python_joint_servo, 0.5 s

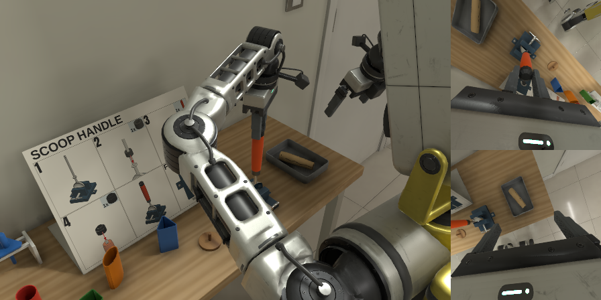R joints 92 64 -64 121 -96 100 54, 429 -269 253, 40 -1 -91, -2 -100 1, 110. L joints 104 4 -83 68 -80 102 -79, 471 -25 243, 0 0 -100, -58 82 0, 26. Torso joints 380. Base. Camera -121 462 769, 66 -44 -61, -55 -83 0
right.servo_j([1.600, 1.124, -1.119, 2.104, -1.670, 1.751, 0.948])
right.gripper.move(0.110)
left.servo_j([1.815, 0.072, -1.456, 1.188, -1.389, 1.781, -1.376])
left.gripper.move(0.026)
torso.move(0.380)
base.move(0.000, 0.000, 0.000)

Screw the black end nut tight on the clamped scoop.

right.servo_j([1.601, 1.122, -1.119, 2.104, -1.670, 1.751, 0.948])
left.servo_j([1.783, 0.070, -1.406, 1.189, -1.437, 1.815, -2.497])
left.gripper.move(0.015)
